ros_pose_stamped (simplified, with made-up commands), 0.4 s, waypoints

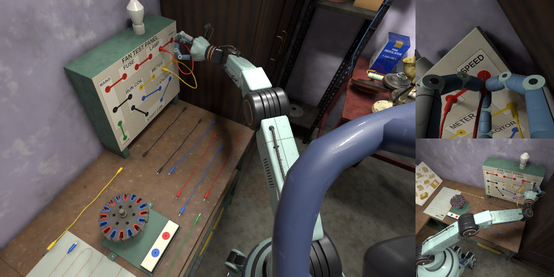R 656 -521 365, 100 -2 0, -1 -36 -93, 6, tips 0 -11 131, 9 5 131, -9 6 132. Base. Camera 140 236 852, 26 -58 -77, -88 -46 5
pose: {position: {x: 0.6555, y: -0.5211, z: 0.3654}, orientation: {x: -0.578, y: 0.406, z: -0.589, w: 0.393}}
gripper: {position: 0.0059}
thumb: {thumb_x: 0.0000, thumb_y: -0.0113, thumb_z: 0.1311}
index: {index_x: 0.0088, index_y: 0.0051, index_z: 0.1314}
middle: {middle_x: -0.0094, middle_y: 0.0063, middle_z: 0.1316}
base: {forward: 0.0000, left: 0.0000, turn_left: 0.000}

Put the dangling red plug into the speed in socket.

pose: {position: {x: 0.6627, y: -0.5207, z: 0.3644}, orientation: {x: -0.579, y: 0.405, z: -0.588, w: 0.393}}
gripper: {position: 0.0000}
thumb: {thumb_x: 0.0000, thumb_y: -0.0050, thumb_z: 0.1279}
index: {index_x: -0.0003, index_y: 0.0002, index_z: 0.1250}
middle: {middle_x: 0.0010, middle_y: -0.0003, middle_z: 0.1244}
base: {forward: 0.0001, left: 0.0000, turn_left: 0.000}
